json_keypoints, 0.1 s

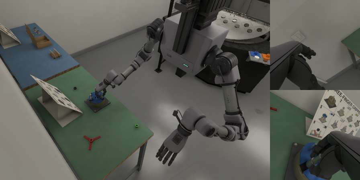R 355 -458 108, 3 0 -100, 93 -38 3, 16, tips 10 29 124, 22 61 125, 5 58 125, -12 43 55, -28 40 51. L 440 269 409, 0 0 -100, -100 0 0, 96, tips 15 12 123, 26 -105 124, 5 -106 125, -16 -106 122, -40 -102 103. Base. Camera 825 395 1193, -49 -48 -72, -74 68 5
{"right": {"points": [352.3, -457.9, 227.9, 339.0, -451.7, 107.5, 372.0, -465.2, 108.4], "thumb": [10.4, 28.7, 123.9], "index": [21.7, 60.7, 125.2], "middle": [5.0, 58.1, 124.8], "ring": [-11.8, 43.3, 55.4], "little": [-27.7, 39.8, 50.7]}, "left": {"points": [440.4, 269.6, 529.2, 382.3, 269.5, 409.3, 498.3, 269.5, 409.2], "thumb": [15.0, 12.0, 123.1], "index": [25.9, -105.4, 124.4], "middle": [5.0, -106.2, 125.3], "ring": [-16.1, -106.3, 121.7], "little": [-39.7, -102.0, 103.2]}, "base": [0.0, 0.0, 0.000]}

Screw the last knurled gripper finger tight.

{"right": {"points": [352.6, -457.7, 227.9, 332.1, -448.6, 107.3, 379.4, -467.9, 108.6], "thumb": [13.4, 22.7, 123.9], "index": [22.6, 67.8, 125.3], "middle": [5.0, 71.1, 124.8], "ring": [-11.8, 42.3, 60.4], "little": [-27.7, 38.8, 54.7]}, "left": {"points": [440.2, 269.6, 529.5, 382.2, 269.5, 409.6, 498.2, 269.5, 409.5]}}
